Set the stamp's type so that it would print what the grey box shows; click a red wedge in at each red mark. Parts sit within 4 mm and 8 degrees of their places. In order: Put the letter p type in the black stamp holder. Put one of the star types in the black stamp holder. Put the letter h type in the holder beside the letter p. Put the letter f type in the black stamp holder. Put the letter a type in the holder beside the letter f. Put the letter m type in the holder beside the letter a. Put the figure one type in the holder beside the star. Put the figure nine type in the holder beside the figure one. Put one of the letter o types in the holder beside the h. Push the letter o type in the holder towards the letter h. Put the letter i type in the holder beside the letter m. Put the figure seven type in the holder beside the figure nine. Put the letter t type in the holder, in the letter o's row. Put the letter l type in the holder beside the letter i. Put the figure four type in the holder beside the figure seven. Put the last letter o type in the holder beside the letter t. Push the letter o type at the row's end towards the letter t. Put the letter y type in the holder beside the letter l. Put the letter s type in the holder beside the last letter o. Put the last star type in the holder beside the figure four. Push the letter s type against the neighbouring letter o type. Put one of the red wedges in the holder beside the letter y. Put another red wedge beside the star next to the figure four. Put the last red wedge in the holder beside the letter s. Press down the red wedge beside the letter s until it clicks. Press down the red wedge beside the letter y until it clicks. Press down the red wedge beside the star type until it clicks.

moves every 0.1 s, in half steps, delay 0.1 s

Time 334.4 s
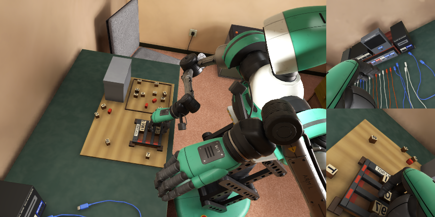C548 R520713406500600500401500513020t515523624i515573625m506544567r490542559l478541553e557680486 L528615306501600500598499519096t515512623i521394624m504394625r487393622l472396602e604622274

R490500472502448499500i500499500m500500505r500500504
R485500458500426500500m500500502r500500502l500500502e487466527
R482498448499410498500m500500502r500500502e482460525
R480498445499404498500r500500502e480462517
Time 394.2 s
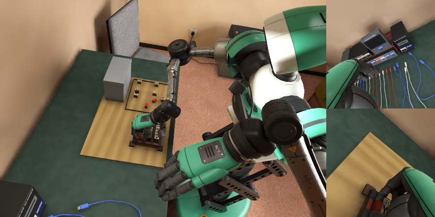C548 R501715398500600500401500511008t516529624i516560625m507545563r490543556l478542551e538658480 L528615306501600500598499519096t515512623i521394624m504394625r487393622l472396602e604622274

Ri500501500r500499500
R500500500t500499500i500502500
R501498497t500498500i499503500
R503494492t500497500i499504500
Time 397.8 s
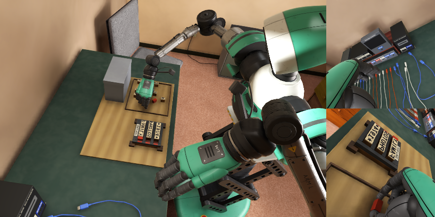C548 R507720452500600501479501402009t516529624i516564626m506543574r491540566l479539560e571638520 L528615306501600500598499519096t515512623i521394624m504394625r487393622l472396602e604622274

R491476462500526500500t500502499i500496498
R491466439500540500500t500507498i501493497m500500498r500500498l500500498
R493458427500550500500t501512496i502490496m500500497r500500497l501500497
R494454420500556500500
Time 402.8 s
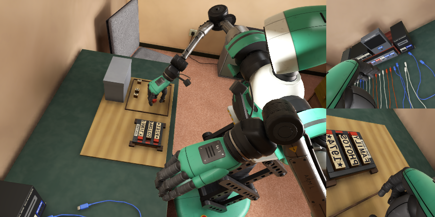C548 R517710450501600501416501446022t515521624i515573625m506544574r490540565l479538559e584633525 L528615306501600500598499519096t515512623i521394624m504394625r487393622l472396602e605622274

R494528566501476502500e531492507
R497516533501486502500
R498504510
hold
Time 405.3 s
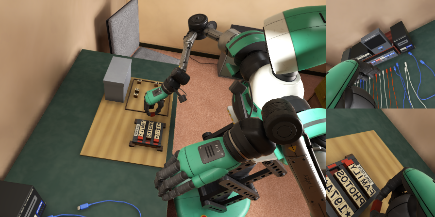C548 R512705422500600501402501478008t515529624i516560625m506544569r490540561l479540555e556643510 L528615307501600500598499519096t515512623i521394624m504394625r487393622l472396602e604622274

R493502391501540502500e414540365
R496508414501532502500m500500497r500501497l500501498
R497522447500520500500
R499534476
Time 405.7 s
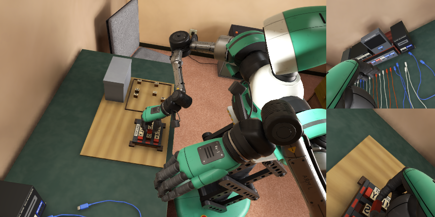C548 R510706399500600501400500507008t515529624i516560625m507544566r490540559l479540553e537651483 L527615306501600500598499519096t515512623i521394624m504394625r487393622l472396602e604622274

R500534496500502500500m500501498r500501499l500501499
R501524502
R500512500
R500504500m500500499r499501499
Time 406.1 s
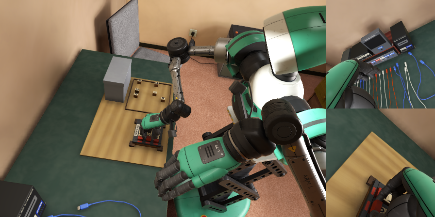C548 R510712396500600501401500511008t515529624i516560625m507545564r490541557l478541551e537655478 L528615307501600500598499519096t515512623i521394624m504394625r487393622l472396602e604622274

hold
hold
hold
R499502503
R498504505
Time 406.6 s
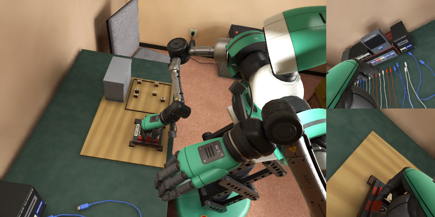C548 R510712396500600501401500511008t515529624i516560625m507545563r490542556l478541551e537655479 L528615306501600500598499519096t515512623i521394624m504394625r487393622l472396602e604622274

R498508505
R499510503
R499510503
R500508500
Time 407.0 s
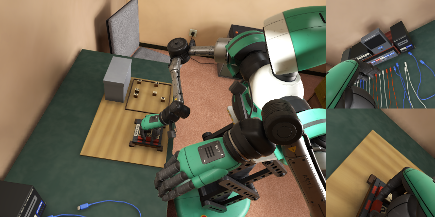C548 R510714397500600501401500511008t515529624i516560625m507545563r490542556l478541551e537656479 L528615306501600500598499519096t515512623i521394624m504394625r487393622l472396602e604622274

R500504500
hold
hold
hold
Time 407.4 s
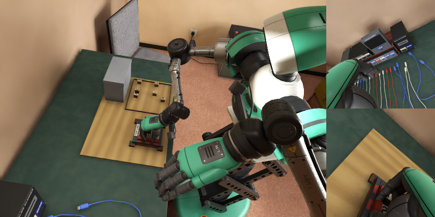C548 R510715397500600501401500511008t515529624i516560625m507545563r490542556l478541551e537656479 L528615306501600500598499519096t515512623i521394624m504394625r487393622l472396602e604622274

R500500500t501506499i501494499
R500502500t500501500i500499500
R500500500t500499500i500501500
Rt500498500i500502500
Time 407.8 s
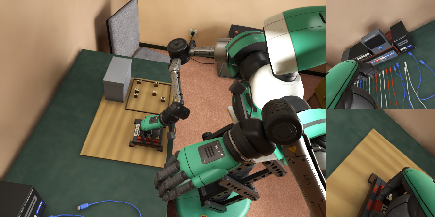C548 R510715397500600501401500511009t515528624i516560626m507545563r490542556l478541551e537656479 L528615306501600500598499519096t515512623i521394624m504394625r487393622l472396602e604622274

R500494500t500498500i500502500
R500490500t500497500i500502500
R501484502
R501480502
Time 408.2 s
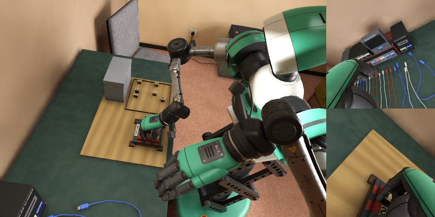C548 R510714397500600501401500511013t515526624i516563626m507545563r490542556l478541551e537656479 L528615306501600500598499519096t515512623i521394624m504394625r487393622l472396602e604622274

R503482501497500508500t500500499i499503500m500500502r500499502l500500502e497488504
R507488501497500520500t500502500m500499505r500499504
R513492502495500534500m500497506l501498505
R516494505494500544500m500499507r500499506l500499503
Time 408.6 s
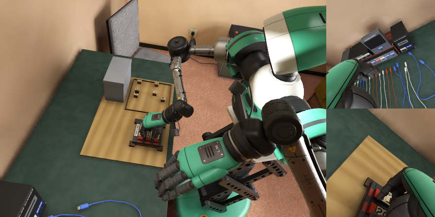C548 R510711397491600499401491511014t515526624i515566626m507544566r490541559l478541553e537655480 L528615306501600500598499519096t515512623i521394624m504394625r487393622l472396602e604622274

R515496503494500539500l501497504
R510498502496500527500m500501504r500500504
R504500500498500513500r500500502l501499503
Rm499500502r500500502
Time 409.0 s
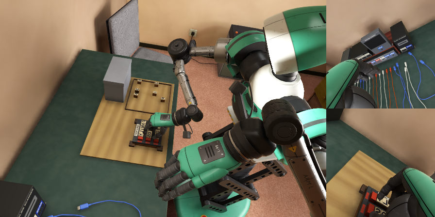C548 R512710398467594495406468512013t515527624i515566626m507543572r490540564l479538557e538658480 L528615306501600500598499519096t515512623i521394624m504394625r487393622l472396602e604622274

Rm499500502
Rl500501501
Ri500501500
Rt514505500i500507501m500500505r500500502
Rt539524492i501538497m499510531r500500517l501498505
Rt550543477i504559485m497553551r497527548l497506528
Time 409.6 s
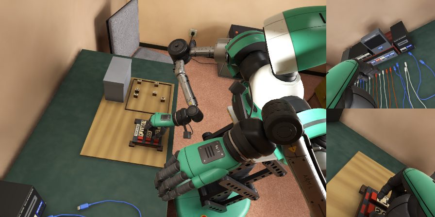C548 R512710398466594495406467512013t518527624i515568626m506543575r490540566l478539559e539658480 L528615306501600500598499519096t515512623i521394624m504394625r487393622l472396602e604622274

Rt537557461i510564473m497597532r492578547l488541544
Rt504559455i508543474m500600498r493599518l477575526
Rt491539468i508521484r496578489l481574502
Rt489519485i504503497m501514491l495548484
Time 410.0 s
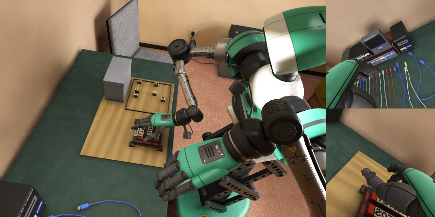C548 R512710398467594495406467512034t570584589i523636604m503630621r483606621l464572605e539658480 L528615306501600500598499519096t515512623i521394624m504394625r487393622l472396602e604622274

Rt496501501i499491509m500492505r500510491l500515489
Rt497486510i492461526m499454520r501481511l502497502
Rt489472514i490430527m500413499r504429513l507460515
Rt478459509i494420516m502409464r507403481l515427496
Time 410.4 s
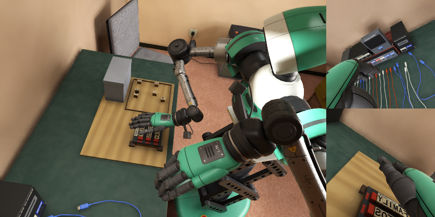C548 R512710398467594495406467512018t558599579i523631610m504635617r483638604l459618590e539658480 L528615306501600500598499519096t515512623i521394624m504394625r487393622l472396602e604622274

Rt467454496i499441502m503440454r506423455l516429469
Rt474467493r504466452l507457460
Rt486482494l504489473
Rt494496497i501497499m500499494r500500492l504499492
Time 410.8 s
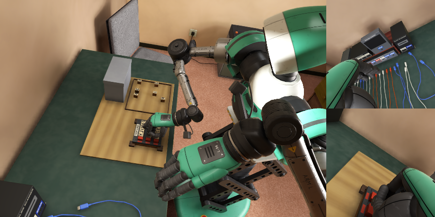C548 R512710398467594495406467512000t529551584i517551626m506544581r490540575l474539571e539658480 L528615306501600500598499519096t515512623i521394624m504394625r487393622l472396602e604622274

R500500500t498498499m500500495r500500496l502500495
R500506500501500502500l501501496
R500512500t498498499m500500498r500500499
R501514502
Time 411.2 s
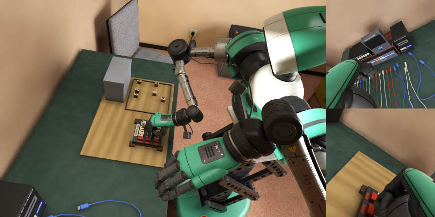C548 R512710398466594495406467512000t523545581i518548625m506544575r490540566l478538561e539658480 L528615306501600500598499519096t515512623i521394624m504394625r487393622l472396602e604622274

R501512502
hold
hold
hold
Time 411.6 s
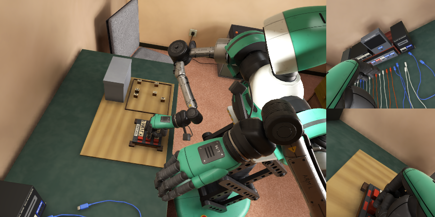C548 R512713398466594495406467512000t521544580i518548625m506543574r490540566l477539560e539659480 L528615306501600500598499519096t515512623i521394624m504394625r487393622l472396602e604622274

R500504500
R500508500
R500514500e498500496
R500518500i499501500e498500496
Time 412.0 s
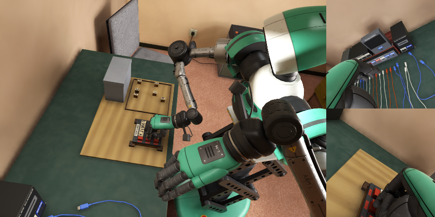C548 R512714398466594495407466512000t521544580i518548625m506543574r490540566l477539560e539660480 L528615306501600500598499519096t515512623i521394624m504394625r487393622l472396602e604622274

R500520500
R500524500
R501526502i499502501
Ri499503501
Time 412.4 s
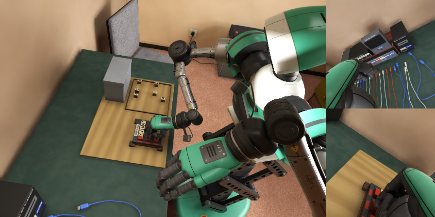C548 R512714398464593495407465512000t521544580i517549625m506543574r490540566l477539560e539659479 L528614307500600500598500519096t515512623i521394624m504394625r487393622l472396602e604622274

Ri500501500
R496526502i500496499
Ri500498499
Ri500497499
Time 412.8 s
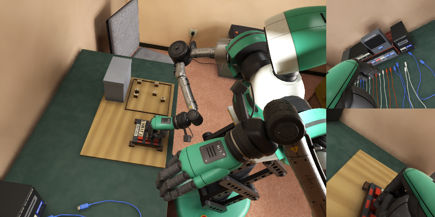C548 R512714398464593495407465512000t521544580i517549625m506543574r490540566l477539560e539660479 L528614307501600500598499519096t515512623i521394624m504394625r487393622l472396602e604622274

R499524503
R499516503
R498508501
R498496501
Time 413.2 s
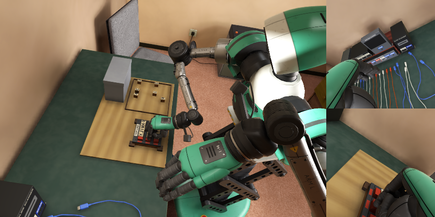C548 R512714398465593495407465512000t521544580i517549625m506543574r490540566l477539560e539659480 L528615306501600500598499519096t515512623i521394624m504394625r487393622l472396602e604622274

R498486501i501496499
R492480502
R484484504i500501500
R471494504
